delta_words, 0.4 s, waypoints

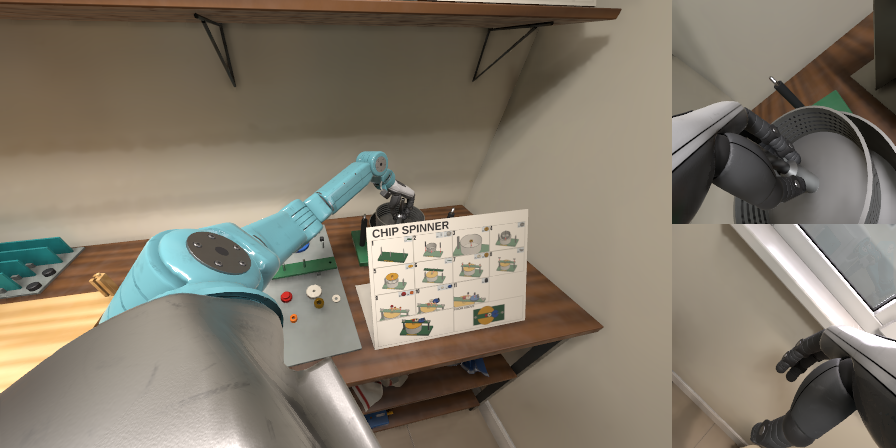R 518 294 -237, 0 100 0, 96 0 29, 60, tips 15 9 125, 24 84 126, 6 84 125. L 212 433 608, 6 100 0, -94 5 -34, 12, tips 15 -32 124, 24 -58 126, 6 -58 125. Base. Head 58 38. Camera 577, 0 61 79, 100 0 0

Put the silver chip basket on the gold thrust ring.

R near 1 close 1t500500500i500500500m500500500 L down 10 near 1 tipaway 0 close 11t501478492i497514495m500510495 B500500500 E499500
